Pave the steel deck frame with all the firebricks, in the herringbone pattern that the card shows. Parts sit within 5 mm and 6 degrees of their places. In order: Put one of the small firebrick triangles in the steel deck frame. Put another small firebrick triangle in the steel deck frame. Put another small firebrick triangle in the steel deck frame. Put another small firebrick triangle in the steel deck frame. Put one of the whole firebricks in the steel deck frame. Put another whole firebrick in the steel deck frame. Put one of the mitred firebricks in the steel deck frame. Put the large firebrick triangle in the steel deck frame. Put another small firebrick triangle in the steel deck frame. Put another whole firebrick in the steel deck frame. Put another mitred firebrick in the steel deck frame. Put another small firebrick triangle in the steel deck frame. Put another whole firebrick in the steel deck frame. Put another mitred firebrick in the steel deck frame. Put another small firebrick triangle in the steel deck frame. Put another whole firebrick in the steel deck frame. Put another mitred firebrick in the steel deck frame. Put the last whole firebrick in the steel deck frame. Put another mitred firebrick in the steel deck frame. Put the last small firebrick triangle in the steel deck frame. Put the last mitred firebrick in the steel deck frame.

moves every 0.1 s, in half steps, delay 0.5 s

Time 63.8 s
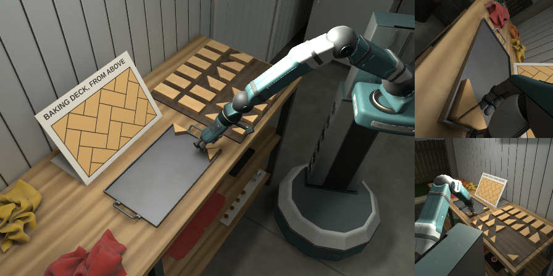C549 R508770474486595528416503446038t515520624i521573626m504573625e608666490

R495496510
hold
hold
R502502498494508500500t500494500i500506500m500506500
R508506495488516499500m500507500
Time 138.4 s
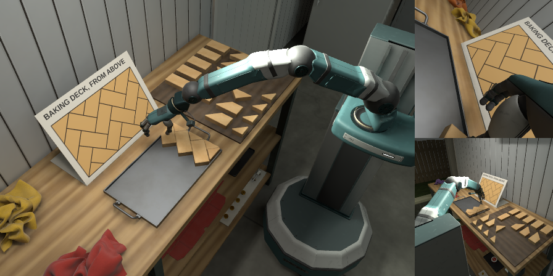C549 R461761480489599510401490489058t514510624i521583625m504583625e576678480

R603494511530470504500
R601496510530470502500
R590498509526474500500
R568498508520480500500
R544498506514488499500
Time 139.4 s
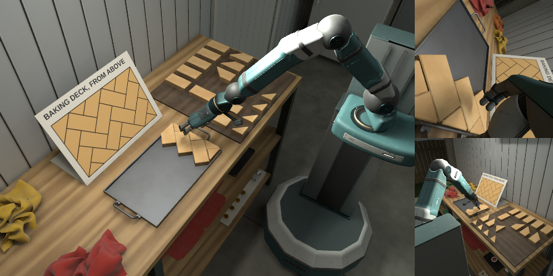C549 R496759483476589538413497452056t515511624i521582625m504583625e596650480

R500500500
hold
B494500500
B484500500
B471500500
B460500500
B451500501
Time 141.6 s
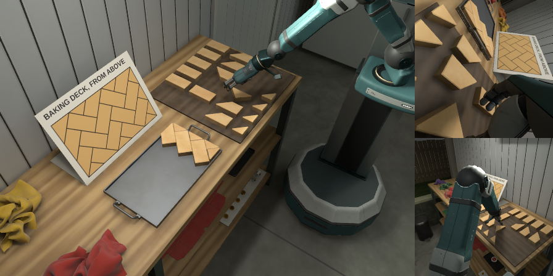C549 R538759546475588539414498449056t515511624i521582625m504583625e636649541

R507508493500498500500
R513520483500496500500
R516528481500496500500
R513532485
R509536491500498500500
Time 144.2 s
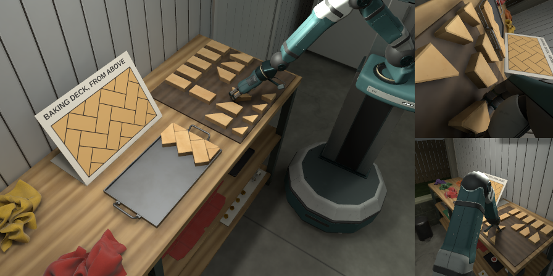C549 R542772544473588539416498447044t515515624i521578625m504570626e633654543

R500476500
R500462500
R500454500
R500454500
R500466500
R500484500
hold
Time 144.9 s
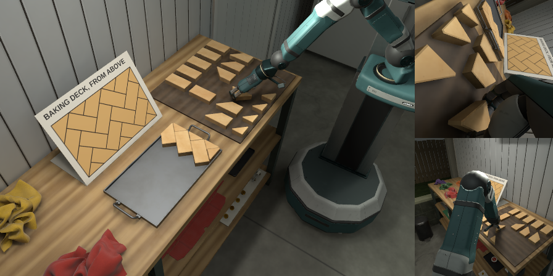C549 R543770544474588539416498447039t515518624i521575625m504569625e634653543

R500498500
hold
R503496508
R506494521500504500500
R511490539500508500500
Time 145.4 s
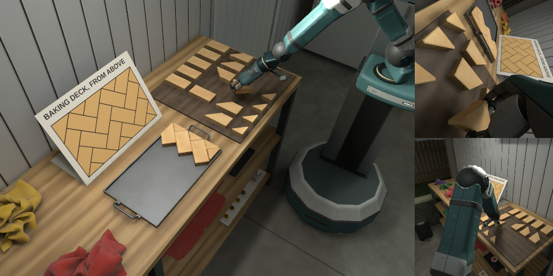C549 R543761544473588539416498446039t515518624i521575625m504569625e639648543

R517486558500510500500
R524480578500514500500
R528474597500520500500
R531472611500522498500
R532470619500524498500
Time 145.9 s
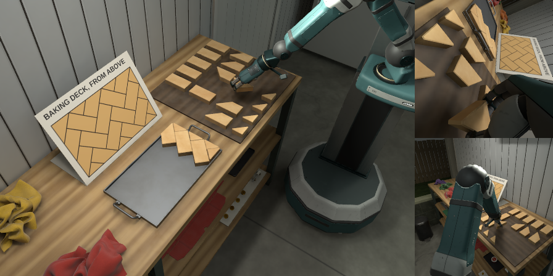C549 R543760547474588539414498448039t515518624i521575625m504569625e640648543

R534468621500524498500
R536468621500524498500
R534468621502524500500
R534472621502524500500
R531474609500522500500
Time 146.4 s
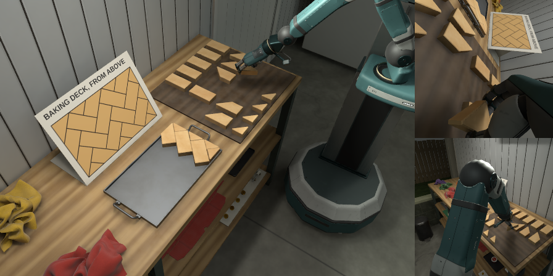C549 R551754570481588543407498463039t515518624i521575625m504569625e646643550

R526476593500518498500
R520480574502514498500
R515486555502510500500
R511492535500506500500
hold
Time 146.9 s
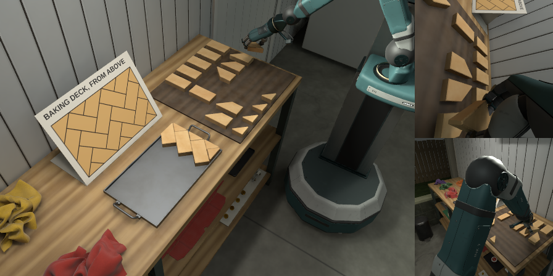C549 R560746601491588546401499484039t515518624i521575625m504569625e654640559

Rt500515498i500490499
R502500502502500500500
hold
hold
B501500500
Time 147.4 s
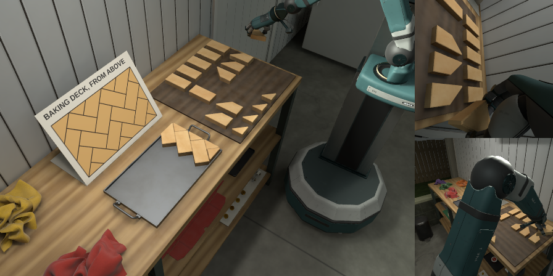C549 R564742615497589546400499494039t515518624i521575625m504569625e656640563

B504500500
B508500500
B513500499
B518500499
B523500498
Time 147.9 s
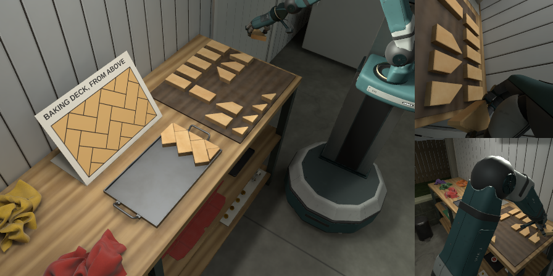C549 R565742616496588547400499493039t515518624i521575625m504569625e656640564

B527500498
B532500498
B536500498
B540500498
B543500497
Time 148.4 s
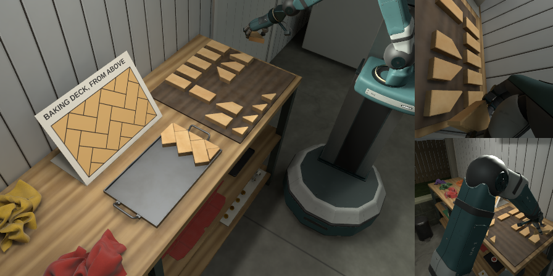C549 R561742610496588547400499494039t515518624i521575625m504569625e653640559

B547500497
B551500497
B555500497
B558500496
B561500496
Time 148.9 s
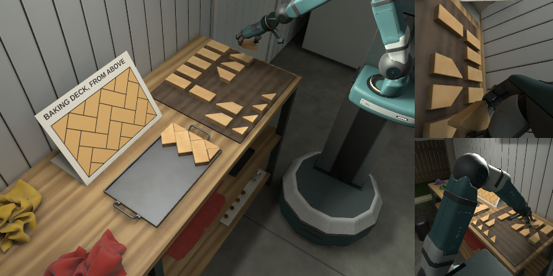C549 R552742595497588547400499494039t515518624i521575625m504569625e644640545

B563500496
B565500496
B568499496
Rt500516497i500490498m500495499 B570499496
B572500497
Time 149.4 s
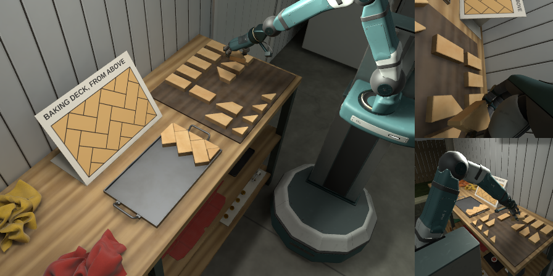C549 R537742573497588547400499496039t515518624i521575625m504569625e629640522

B573500497
B574500496
B576499495
B576499495
B577500497
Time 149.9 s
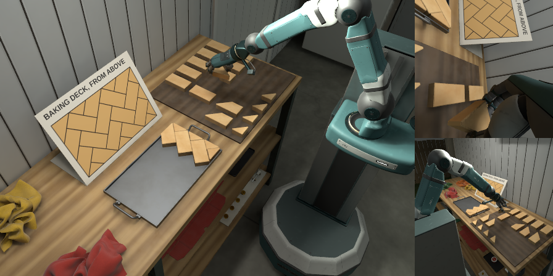C549 R518742545498588547400499497039t515518624i521575625m504570625e609640493

B576500498
B576500496
B576499495
B575500495
B573500497
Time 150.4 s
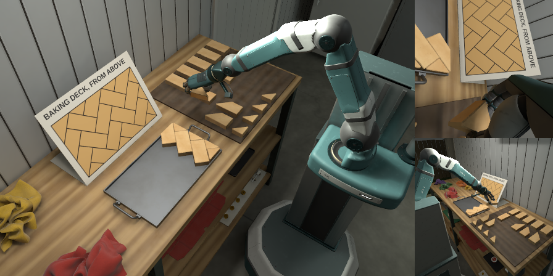C549 R496742514499588547400499499039t514518624i521575625m504570625e587640460

B572500496
R500498500 B571499495
B569499496
B567500497
B564500498
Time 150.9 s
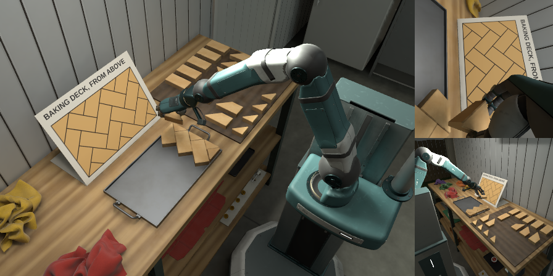C549 R473742482499588547400499500039t514518624i521575625m504570625e563640428

B561500496
B558500496
B556500497
Rt502516497 B553500497
B549500497
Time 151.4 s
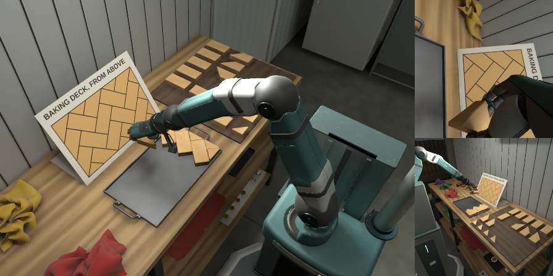C549 R452742454500588547400499502039t514518624i521575625m504570625e541640398

B545500497
B541500497
B536500497
B533500498
B529500499
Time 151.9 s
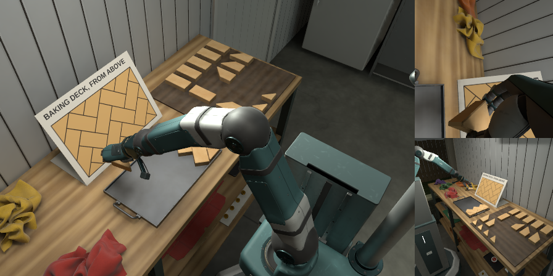C549 R434742431501588547400499503039t515518624i521575625m504570625e522640374

B524500499
B519500499
B515500499
B510500499
B506500500
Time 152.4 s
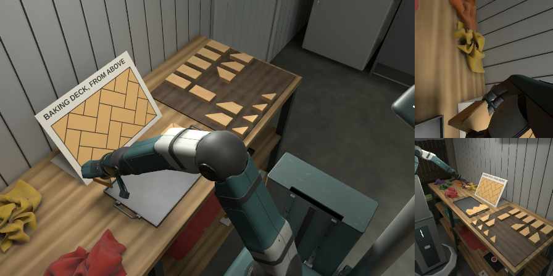C549 R423742417501588547400499504039t515518624i521575625m504570625e509640357

hold
hold
hold
R505506506500502500500
R513516515500504500500
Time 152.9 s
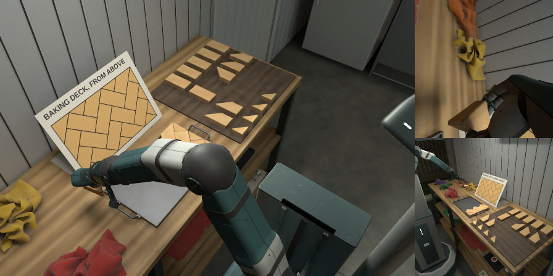C549 R418742410501588547400499504039t515518624i521575625m504570625e504640350

R522528526500506500500
R527536534500510500500
R535546543498512500500
R540552547498514500500
R538550545500512500500
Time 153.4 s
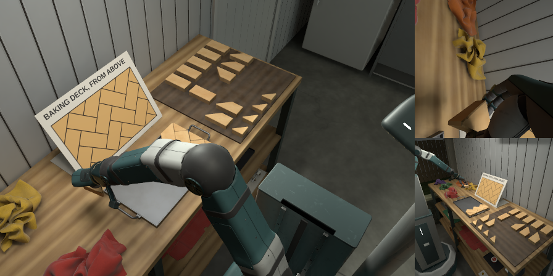C549 R418743411502588547400499505039t515518624i521575625m504570625e503640349

R533542539500510502500
R526532528500508500500
R518520522500506500500
R511510511
hold
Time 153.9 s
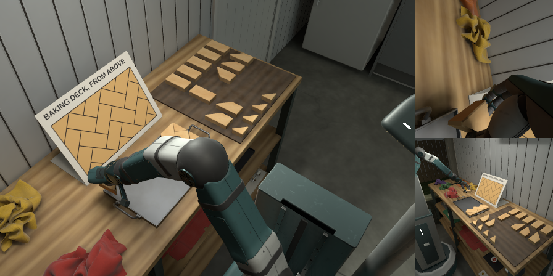C549 R427755421506589545401499515039t515518624i521575625m504569625e501644356

hold
hold
R506510504500502500500
R511524507m501496500
R510532505500502500500
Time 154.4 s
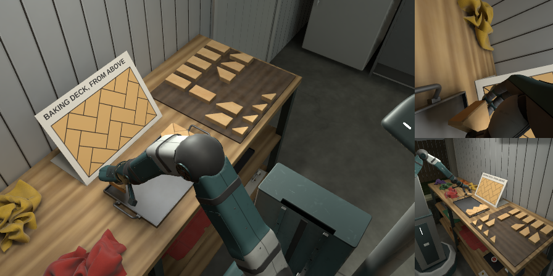C549 R432762427508589545402499520039t515518624i521575625m504569625e499647361

R504532500
R500530500
R500528500
R500522500
R500514498
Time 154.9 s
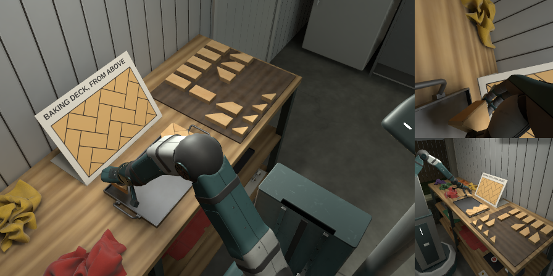C549 R433765428509589545402499521039t515518624i521575625m504570626e499648363

R500506498
hold
hold
hold
R500500500t501508499i500495499m500497499
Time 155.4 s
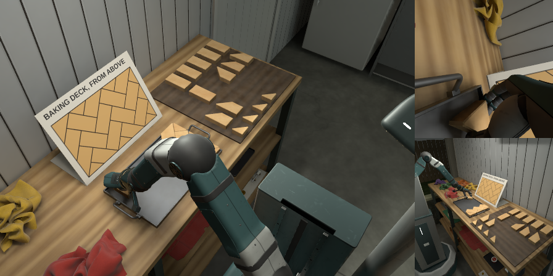C549 R434772428509589545402499521039t515518624i521575625m505570626e495652366

Rt501500500i500499500m500499500
Rt500498500i500502500m500502500
Rt500496500i500504500m500505500
Rt500494500i500507500m500511499
Rm500510499
Rt500498500i500501500
Rt500501500m500502500
